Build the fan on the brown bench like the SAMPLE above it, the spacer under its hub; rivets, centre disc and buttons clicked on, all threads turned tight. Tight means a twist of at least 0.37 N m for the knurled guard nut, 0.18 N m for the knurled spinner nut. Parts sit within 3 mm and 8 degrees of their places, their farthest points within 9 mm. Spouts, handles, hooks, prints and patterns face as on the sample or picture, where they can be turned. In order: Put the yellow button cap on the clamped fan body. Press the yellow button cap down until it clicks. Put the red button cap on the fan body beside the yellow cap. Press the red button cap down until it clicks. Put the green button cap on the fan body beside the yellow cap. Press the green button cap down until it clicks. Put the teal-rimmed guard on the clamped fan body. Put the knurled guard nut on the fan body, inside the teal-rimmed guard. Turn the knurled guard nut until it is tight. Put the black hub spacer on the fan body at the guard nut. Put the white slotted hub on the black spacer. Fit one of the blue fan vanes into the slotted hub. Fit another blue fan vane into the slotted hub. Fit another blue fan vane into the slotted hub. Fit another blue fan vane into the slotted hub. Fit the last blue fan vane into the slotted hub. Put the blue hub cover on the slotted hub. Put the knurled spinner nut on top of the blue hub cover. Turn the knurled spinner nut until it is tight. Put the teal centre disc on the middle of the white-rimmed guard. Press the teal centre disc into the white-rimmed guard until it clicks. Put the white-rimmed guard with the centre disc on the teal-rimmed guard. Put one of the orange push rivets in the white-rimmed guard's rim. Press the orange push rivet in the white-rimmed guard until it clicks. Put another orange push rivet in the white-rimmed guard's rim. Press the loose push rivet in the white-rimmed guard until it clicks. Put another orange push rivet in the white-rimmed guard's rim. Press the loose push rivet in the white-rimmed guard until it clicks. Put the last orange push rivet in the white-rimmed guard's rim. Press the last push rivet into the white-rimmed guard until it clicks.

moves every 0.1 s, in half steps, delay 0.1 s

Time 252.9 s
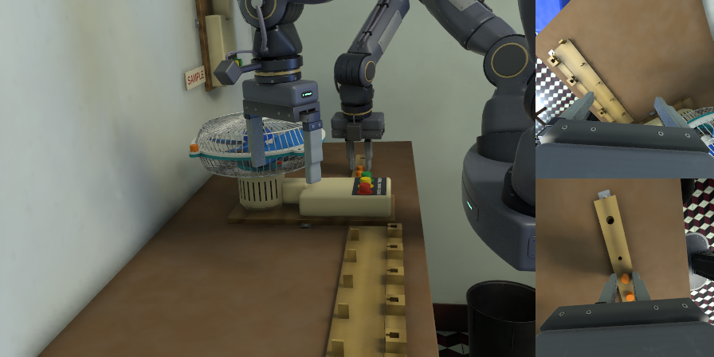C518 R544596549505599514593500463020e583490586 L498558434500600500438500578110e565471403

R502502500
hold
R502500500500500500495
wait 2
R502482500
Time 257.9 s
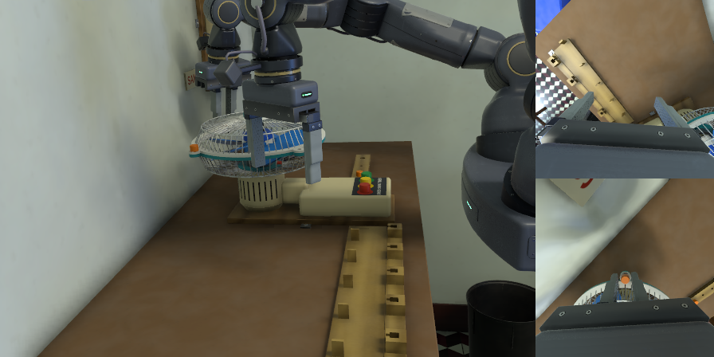C518 R468560535490599510578502562023e549508555 L498558433500600500438500578110e565470403

R499484506
R500492502
hold
hold
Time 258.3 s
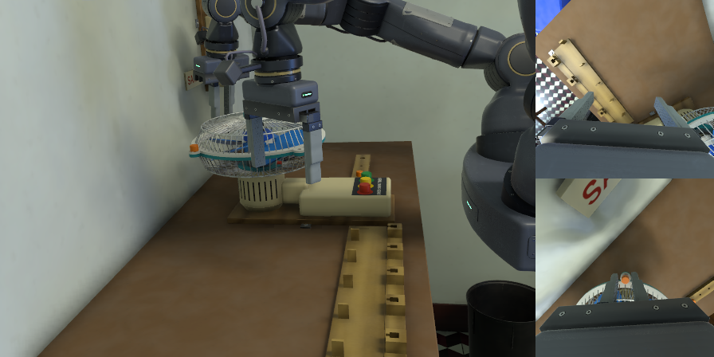C518 R468557536490599510578502562023e548508554 L498558433500600500438500578110e565470403

R504500501500500500477
hold
R502498502
hold
hold
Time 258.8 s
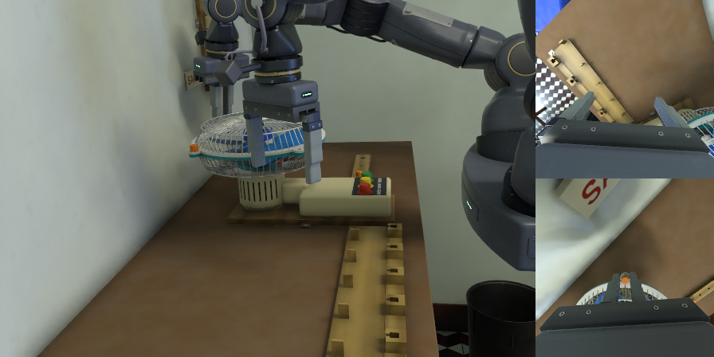C518 R468557536490599510578502562011e548508554 L498558433500600500438500578110e565470403

hold
hold
R504502501
R504506501
R502504500
